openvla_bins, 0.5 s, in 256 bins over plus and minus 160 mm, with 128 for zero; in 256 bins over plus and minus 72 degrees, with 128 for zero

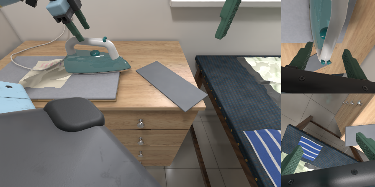R 168 -67 177, 0 69 72, -71 -51 49, 110. L -213 -230 504, 23 51 83, 7 -86 51, 62. Camera 405, 0 -69 -72

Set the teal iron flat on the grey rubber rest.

128 128 128 128 128 128 255 137 140 154 128 128 128 144
